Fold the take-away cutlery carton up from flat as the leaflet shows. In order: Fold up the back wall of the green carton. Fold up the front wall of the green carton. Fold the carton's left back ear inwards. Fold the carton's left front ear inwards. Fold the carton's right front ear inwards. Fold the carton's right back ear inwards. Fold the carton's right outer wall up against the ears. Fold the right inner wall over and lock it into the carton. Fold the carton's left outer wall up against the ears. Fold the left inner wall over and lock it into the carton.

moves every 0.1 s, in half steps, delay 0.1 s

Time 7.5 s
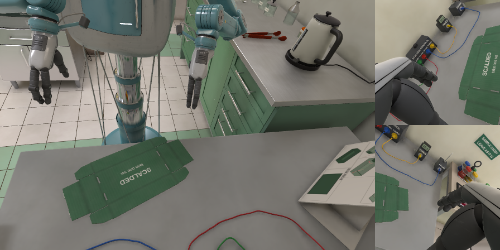C547 R419604371500600500491500400096t515488623i521606624m504606625e351567414 L517608383500600500509500600096t515512623i521394624m504394625e558584464

hold
B500499504
B501497513
B503495525
B505492537
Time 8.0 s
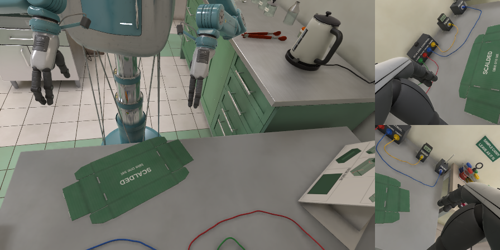C547 R422604370500600500494500400096t515488623i521606624m504606625e352567410 L519608386500600500506500600096t515512623i521394624m504394625e556584468

B506490549
B507488559
B508486566
B509485571
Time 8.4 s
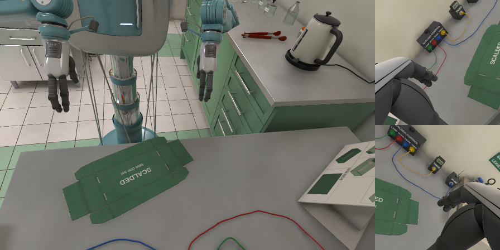C547 R434604364500600500512500401096t515488623i521606624m504606625e358567392 L527608396500600500489500599096t515512623i521394624m504394625e550584484

B510484574
B510484576
B509485575
B509486571
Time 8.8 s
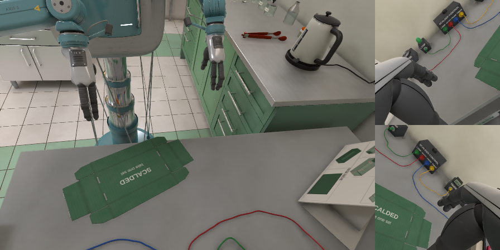C547 R451604359500600500534500406096t515488623i521606624m504606625e371567370 L534608412500600500466500594096t515512623i521394624m504394625e537584503

B508486565
B507488558
B506490549
B505492538
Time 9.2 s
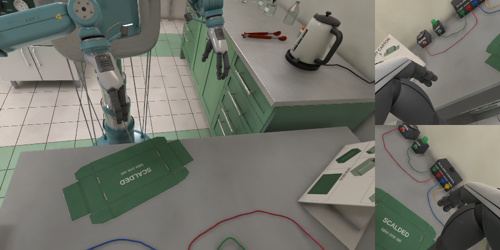C547 R465604359500600500550500413096t515488623i521606624m504606625e385567355 L537608425500600500450500587096t515512623i521394624m504394625e524584515

B503494525
B501497513
hold
hold
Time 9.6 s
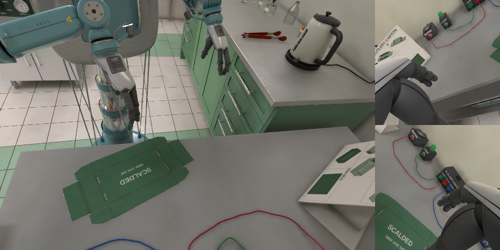C547 R469604359500600500554500416096t515488623i521606624m504606625e389567351 L538608429500600500446500584096t515512623i521394624m504394625e520584518

hold
hold
hold
hold
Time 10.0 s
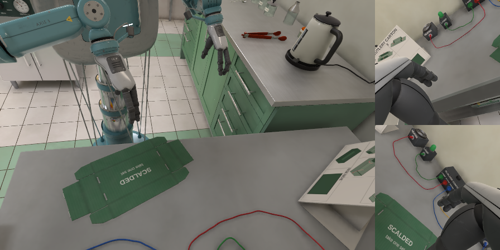C547 R469604359500600500554500416096t515488623i521606624m504606625e389567351 L538608429500600500446500584096t515512623i521394624m504394625e520584518

hold
hold
R500506500e499518506 L500508500e500506500
R500518500e499542514 L500518500e500518500
R500530500e501560517 L502530499e502530499
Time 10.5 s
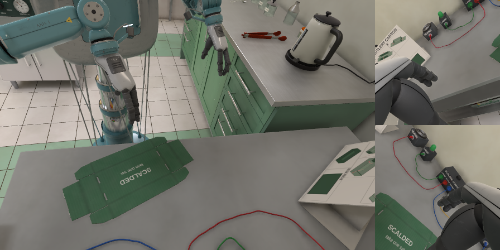C547 R469606359500600500554500416096t515488623i521606624m504606625e389571352 L538609429500600500446500584096t515512623i521394624m504394625e520586518

R500540500e501568517 L502540499e502538499
R500550500e501572517 L502552499501500502500e499544498
R500558500e498576520 L502562499e496546501
R500552500e501568514 L502558499501500502500e499544498
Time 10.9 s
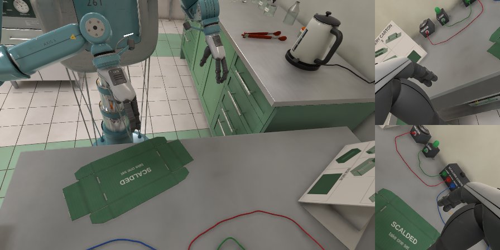C547 R469616359500600500554500416096t515488623i521606624m504606625e388586356 L538620429499600501446499584096t515512623i521394624m504394625e519594518

R500544500e503562510 L500550500503500500500e502544499
R500542500500500500500e503558507 L500546500e502542496
R500544500e503560507 L499550498501500502500e500542497
R500544500e503560507 L499552498503500503500e502544496
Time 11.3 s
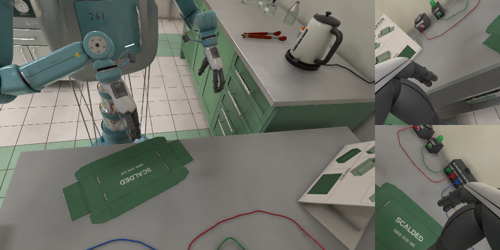C547 R469625359500600500554501416096t515488623i521606624m504606625e389598358 L538631429499600502446498584096t515512623i521394624m504394625e520604518

R500544500e505560509 L502552499e502544496
R500546500e503560507 L502550499503500500500e502542496
R500542500e505556506 L500548500503500500500e503542497
R500544500e505558509 L500550500e503542497
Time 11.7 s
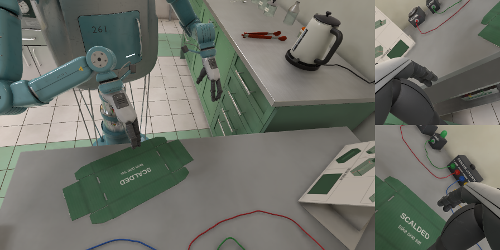C547 R469635359500600500554500416096t515488623i521606624m504606625e389611359 L538642429498600504446495584096t515512623i521394624m504394625e520613517

R501544502e506560508 L502550499503500503500e503542497
R500544500e505560509 L502552499e502542496
R500542500e505558509 L502552499504500502500e502542496
R500540500e506558511 L500550500e502540496
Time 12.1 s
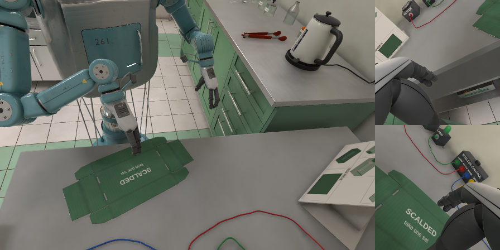C547 R469644359500600501554501416096t515488623i521606624m504606625e390623361 L539653428496600506446493584096t515512623i521394624m504394625e520622516

R500540500e507558512 L499548498501500502500e502540496
R500540500e508560514 L500548500503500503500e505540496
R500532500e512560511 L500540500e508540494
R500522500e514550514 L502526499503500500500e508532494
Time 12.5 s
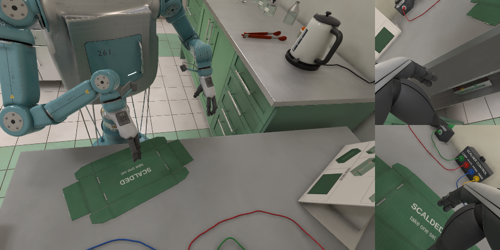C547 R469652359500600500554500416096t515488623i521606624m504606625e392636364 L538662428494600508446491584096t515512623i521394624m504394625e521630515

Re509532518 L500512500e505516496
L500504500
hold
hold
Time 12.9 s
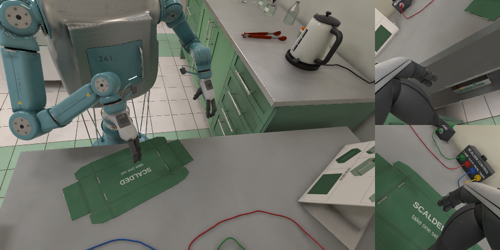C547 R469652359500600500554500416096t515488623i521606624m504606625e393640366 L538664428495600508446490584096t515512623i521394624m504394625e522632515

R500502500
hold
Lt502499500i500499499
Lt527482502i501494497m500494499
Lt554452492i503477488m500480496
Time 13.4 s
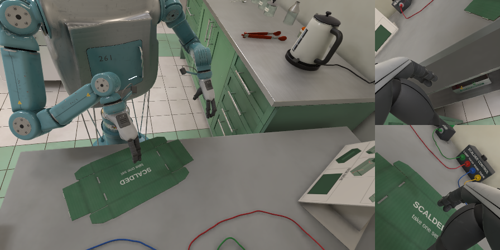C547 R469653359500600500554500416096t515488623i521606624m504606625e393640366 L538664428495599508446490583096t521509624i521394624m504393625e522632515

Lt558423473i504470481m500466487
Lt528409455i504472479m500465484
Lt491424457m500476485
hold
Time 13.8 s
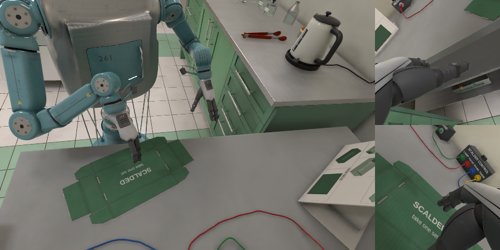C547 R469653359500600500554500416096t515488623i521606624m504606625e393640366 L538664428495599508446490583043t576416585i526361602m504354610e522632515

Li501495494m500494494
Lt490494498m500495494
Lt495498499
Ri498500500m500487500
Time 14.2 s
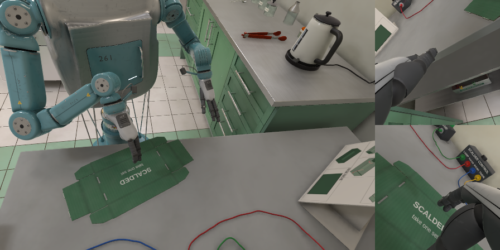C547 R469653359500600500554500416096t515488623i521606624m504606625e393640366 L538664428495599508446490583029t556397575i527357597m504348603e522632515

Ri496500500m500461491
Ri495500500m501443468
Ri496500500m502452453 Lt501500500
Rm502475458
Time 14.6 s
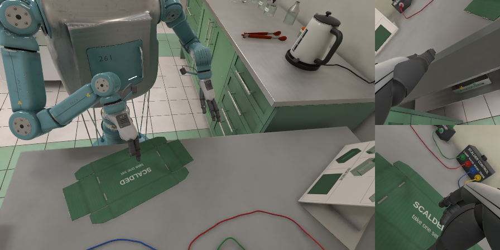C547 R469653359500600500554500416075t515488623i517605624m505551598e393640366 L538664428495599508446490583030t555397575i527357596m504347602e522632515

Rm501493477
hold
hold
R505504471501500502500t500504501i500491501 L492500486500510500500
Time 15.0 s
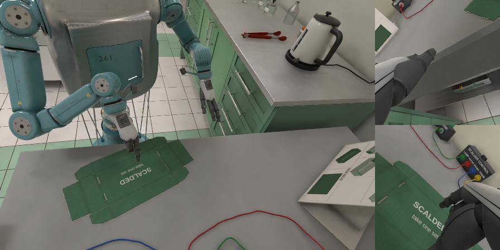C547 R469653359500600500554500416072t515488623i516605624m506544575e393640366 L538664428495599508446490583030t556396575i527357596m504347602e522632515

R509506438505500503500t500510501i500485501 L480500469502520499500
R512508410508500504500t500511501i500484497 L476500458504526499500
R515508398509500505500t500512500i500487490 L474500455504528499500
R514508393509500505500t500511495i500487483 L472498453504532499500
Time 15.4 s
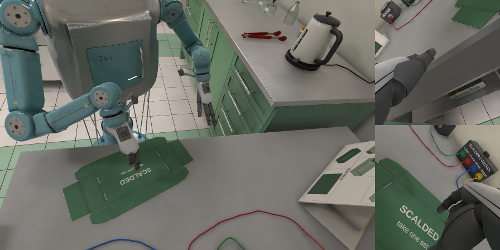C547 R472654343496600505554507416051t515499624i516586622m506544575e394636361 L534664421497599511461488591030t556396575i527357596m504347602e528634507

R514508396508502504500t500512488i501489486 L471498451503532497500
R513508407507502505500t500512483i500497492 L469500448503534497500
R511506424505500503500t500510486i500498498 L466500445503534497500
R508502455t499504498i500496499m500500499 L466500445505536496500
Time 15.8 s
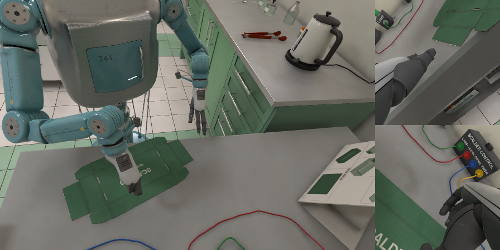C547 R474656324492599511553514417031t516515609i516578608m506544575e398630355 L528664410502599515484486598030t556396575i527357596m504347602e533636494

Rt500507501i501490497m500500497 L465500444505536496500
Rt500501499i500499500m500500499 L465498444503536497500
Rt501505496i501497499m500500499 L465498444503538497500
Rt500499496i499505501m500500502 L464500442503538497500
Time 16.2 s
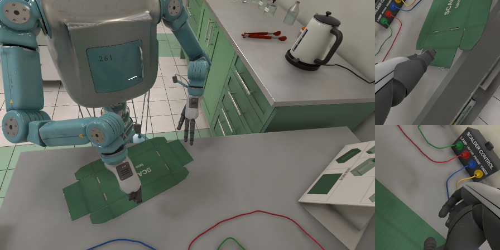C547 R475656322493599511553513417024t516519608i517572607m506544573e399630354 L521663398509598516510483598030t556396575i527357596m504347602e535638479

Rt500499498m500500501 L464500442502538496500
Ri499504501 L464500442502538496500
R500500500t500499500 L465500444501538494500
L463500445501536494500
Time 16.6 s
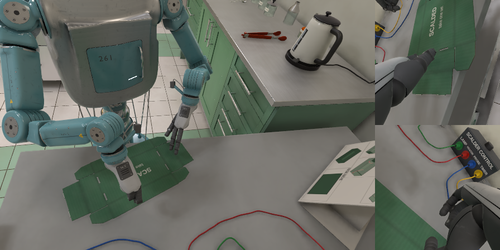C547 R475656322493599511553513417027t516518606i516576607m506544574e399630354 L514664386517597515536480591030t556396575i527357596m504347602e535638463

L464498446502536496500
L466498445502536496500
L467500447499536496500
L467500450499534496500
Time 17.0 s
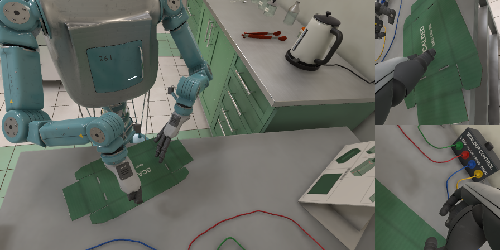C547 R475656322493599511553513417027t516518606i516576608m506544574e399630354 L507663374524596510558477579030t556396575i527357596m504347602e533635450

L469500453499532496500
L471498454499532496500
L473498457499530496500
L474500462500528497500
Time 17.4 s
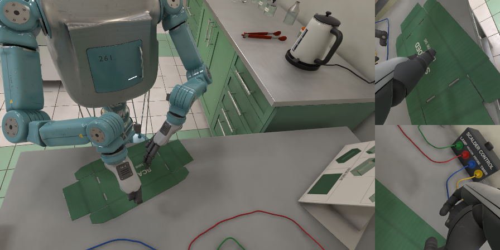C547 R475656322493599511553513417027t516518606i516576608m506544574e399630354 L501663364529596504573475563030t556396575i527357596m504347602e530632439

L478500466499524498500
L488500479499514498500
L495500491
hold
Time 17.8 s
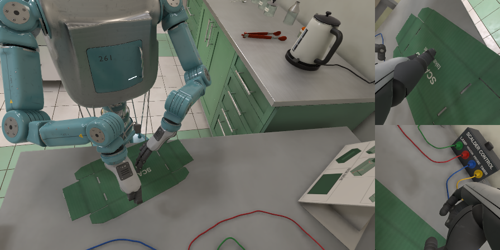C547 R475656322493599511553513417027t516518606i516576608m506544574e399630354 L498663359531595501580474555030t556396575i527357596m504347602e528630433

hold
R499510496 L496514501
R501520492 L492528499
R503528487 L494536499
R504530486 L499534498
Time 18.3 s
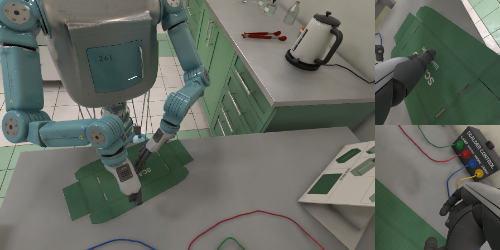C547 R475658321493599511553513417027t516518606i516576608m506544574e398630355 L497667359531595501579474555030t556396575i527357596m504347602e527631434

R506528485 L503528500
R510524484 L505524503m501501502
R520520484 L515522503m502501502
R534516488 L527518501i500501502
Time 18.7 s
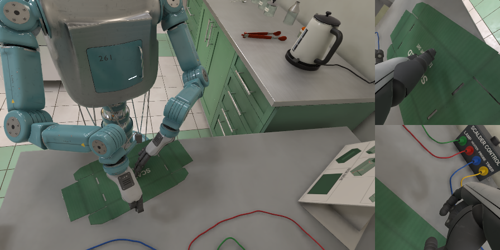C547 R477664318493599511553514417027t516518606i516576608m506544574e401630355 L498671359529596498580477555032t556396575i526355595m503343597e527632436

R549512494 L544516500i500502503m502504505
R558508499 L558514499m501505506
R558506505 L565512501i500505506m501505507
R552506507 L568512504m501506509
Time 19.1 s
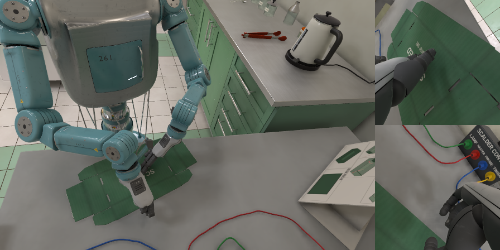C547 R487666317493599511553514417027t516518606i516576608m506544574e411628356 L506672358528596498581478555035t556396575i527353593m504341594e531631438

R550506508500500500500 L574512509i500506507m501508510
R551506513 L582512516i500506507m501509511
R558506515 L586512521m501510513
R562508517 L582514521i500506507m501510512
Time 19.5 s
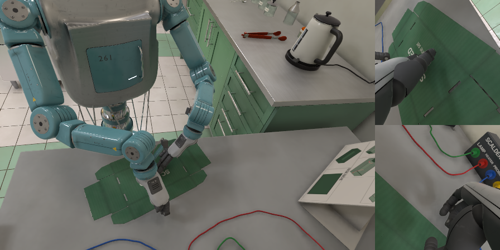C547 R498667319492599512553514417027t516518606i516576608m506544574e421625359 L520671360527596497581479555033t556396575i527355595m504342596e537628442

R565508517e553470509 L568514517i500506507m501513514
R561508518e551462503 L551516513i500506507m501514515
R553508514e545462502 L531528506i500506506
R544506510e539466504 L514540501m501513513
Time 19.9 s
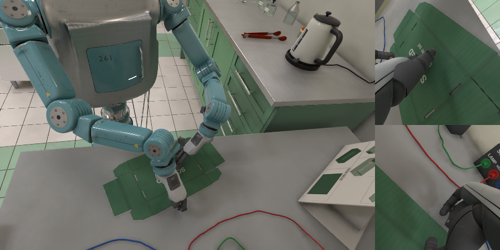C547 R510669323492599512553514417027t516518606i516576608m506544574e432618360 L531671362527596497581480555031t556396575i527357597m504344599e540627444

R527504504e524480504 L508542504m501514514
L507538505m500515515
Lm500514515
Lm500515515
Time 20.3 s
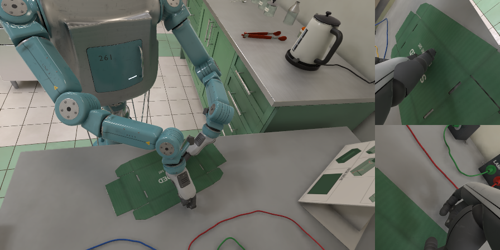C547 R515669325493599511553514417027t516518606i516576608m506544574e435615361 L531673362524597494582484555031t556396575i527356596m505344598e540627445

Li499506507m500515515
Lm500516516
Lm500516516
R503504495 Lm500516516
R504506492 Lm500517517
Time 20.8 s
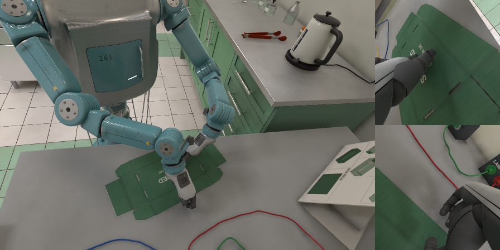C547 R515670325493599511553514417027t516518606i516576608m506544574e435615361 L531673362523597493582484555031t556396575i527357597m505345599e540627445

R503504495
Lm500518517
Lm500519518
hold
R500506497 L508534507m500519518
R497512497500504500500 L509538508m500520518
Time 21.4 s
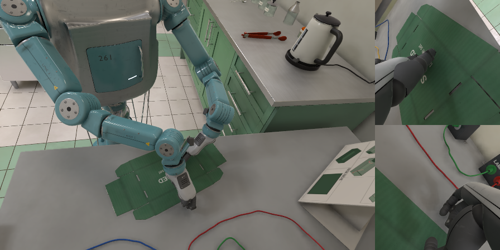C547 R515670324493599511553513417027t516518606i516576608m506544574e436615361 L531672361523597493582484555030t556396575i527357597m505345600e540628445

R496520498e495502497 L511540507i499505505
R496522501500504500500e493502495 L512542508
R494518502500504500500e492502493 L512542508m500521519
R494510505e488506492 L512542506
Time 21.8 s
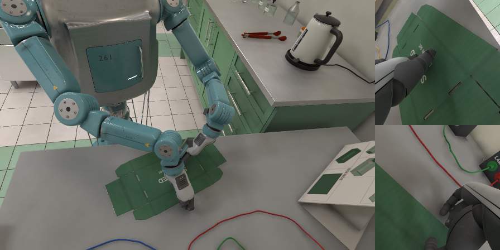C547 R514673325493599511551513415027t516518606i516576608m506544574e434616360 L531673361522597492582485555031t556396575i527357597m504345600e540628446

R493506508e487504490 L514540501m500522520
R493506511e487506490 L516540500m500523520
R493506511e487506493 L516540500
R493508511i500497500 L514540501m498524521
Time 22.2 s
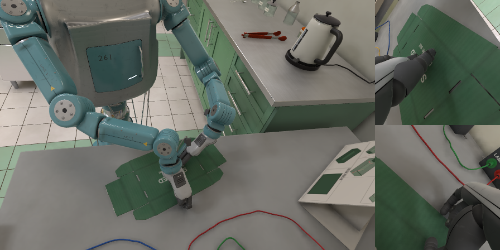C547 R512673327494599510551512415029t516518606i516580608m506544574e431616359 L532673361522597492583486554031t556396575i528356596m506345599e539627445

R493508511i500494499 Li497506506
Ri501491499 Li496506507m496525521
Ri501489498 Li495506507m496525522
Ri501487498 Lm496526522
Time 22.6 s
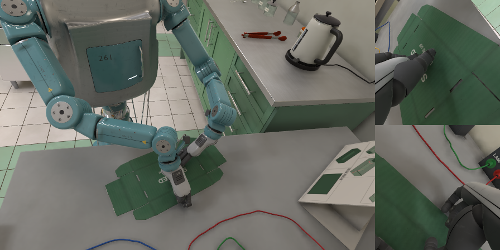C547 R512673328494599510551512415031t516518606i515584608m506544574e430617358 L532673360521597491584487553031t556396575i528356597m506345600e539627444

Ri501485498 Li494506506m495526522
Ri502484497
R497508505i502482497 Lm495527523
R493504508i502482496
R495496509504502502500i502480495 Li494506507m495528523
R496488511i503479494
R496480514507500505500i503478494
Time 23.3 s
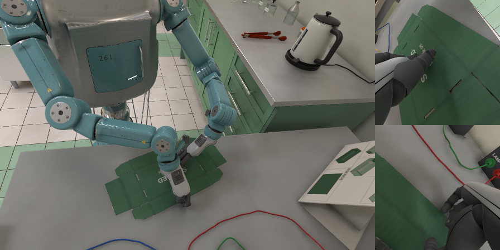C547 R511671328494599511550512415030t516518606i515583609m506544574e430617357 L531673360521597491584487552031t556396575i528357597m506345600e539627444

R494480518509500505500i503478493 Lm494529523
R490480526511500507500i503478492 L513538507i493506506m494529524
R485484533511500507500i503478492 L512536511m494530524
R480494545i503481495 L508534517
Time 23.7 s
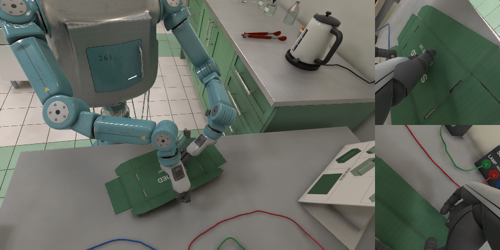C547 R509664330492599514549517415025t516518606i517573604m506544574e429615356 L531673361521597491584486552030t556396575i527357598m504346601e539627445

R478500549505498503500i501491500 L508534519
R480508545i499499503 L509534518i497504504
R482514535i499504503
R489516522i498508504 Li499503504m500529522
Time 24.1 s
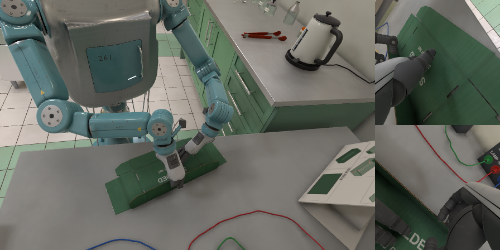C547 R505664339490598517550520415019t516518606i519560602m506543574e424620356 L530673363523597492583485554029t556396575i521358598m498346602e540628447

Ri498510504 Li500503503
Ri497511505 Li501503503m501529523
Ri497511504 Li502501501m505529522
Ri497511504 Li503502502m506529522
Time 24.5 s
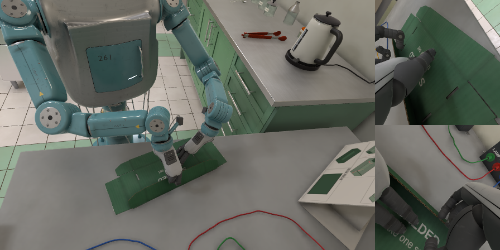C547 R503665341490598517550520416024t516518606i517570606m506543574e423621356 L530672363523597492583484554029t556396575i521358598m498347602e540628447

R502504499i498508502 Li503502502m506529522
Ri499505501 Li504502502m504529522
Li505502502m505529522
Ri499500500 Li505502502
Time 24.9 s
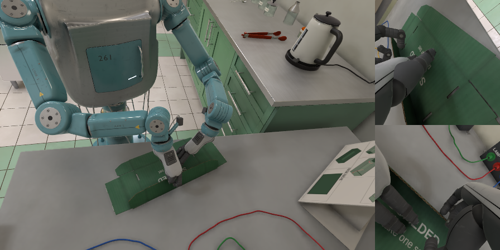C547 R503665341490598517550520416029t516518606i515580609m506543574e423621356 L530672362523597492582485555029t556396575i523358598m501347602e540628447

Ri500498499 Li506502502m506530523
Ri500497499
R498494504499502498500i500496499 L510536515i505502502m505530523
R493480513495504497500i500496499e488500492 L504536517i505502502m505530523
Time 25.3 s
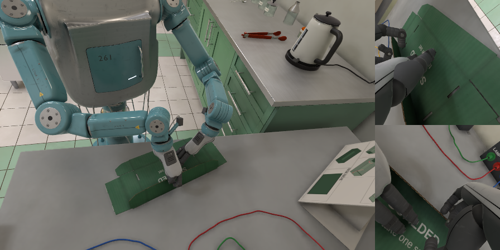C547 R503665341490598517550520416029t516518606i516580608m506543574e423621356 L530672362523597492582485556029t556396575i526358598m503346601e540628447

R487480526491502495500i500495499 L502536519
R482492535488502494500i500495499
R478510546485502494500i500498500 Lm506530522
R477520557482500491500 Li506501501
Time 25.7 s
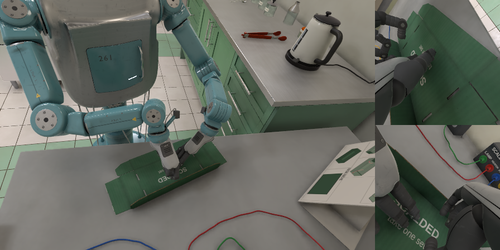C547 R500662347495599510549511413026t516518606i516575607m506543574e418624356 L530672363524597493581485557029t556396575i526358598m503347602e540629447

R473524565481500489500i500501500
R470526568481500489500 Li506500500m507529522
R472524564481500489500e475530520
R476522556482500491500 Li507499499
